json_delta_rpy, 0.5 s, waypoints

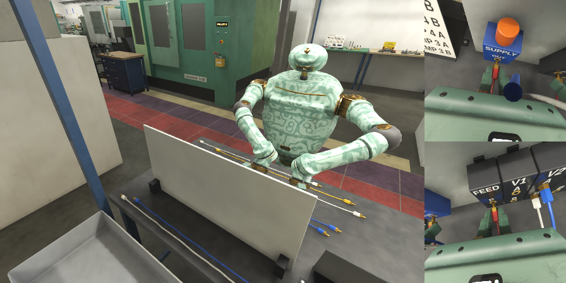R 700 38 90, 64 0 -76, -1 -100 -1, 15. L 697 190 91, 64 1 -77, 1 -100 -1, 15. Base. Camera 1212 276 701, -68 -52 -52, -60 80 -1

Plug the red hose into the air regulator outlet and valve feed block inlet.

{"right": {"position": {"x": 11.4, "y": 0.6, "z": 0.2}, "rotation": {"roll": 0.2, "pitch": 0.0, "yaw": 0.2}, "grip": 0.00}, "left": {"position": {"x": 11.2, "y": 0.6, "z": 0.3}, "rotation": {"roll": 0.0, "pitch": 0.0, "yaw": 0.1}, "grip": 0.00}, "base": {"forward": -0.3, "left": -0.1, "turn_left": 0.0}}
